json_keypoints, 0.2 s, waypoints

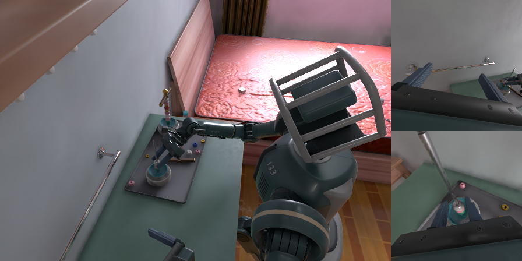R 568 -66 892, 51 61 -61, 77 -64 -1, 39. L 367 394 1157, 98 -16 -14, -19 -97 -16, 110. Base. Camera 151 594 1769, 26 -69 -68, -94 -34 0
{"right": {"points": [507.3, -139.1, 964.5, 545.5, -46.8, 891.9, 590.4, -84.5, 891.3]}, "left": {"points": [249.8, 413.3, 1174.0, 354.9, 330.6, 1147.2, 379.0, 456.7, 1167.6]}, "base": [0.0, 0.0, 0.000]}

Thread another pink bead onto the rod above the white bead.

{"right": {"points": [496.9, -149.2, 977.0, 537.5, -59.0, 903.8, 579.0, -94.4, 903.5]}, "base": [-0.2, -0.3, 0.000]}
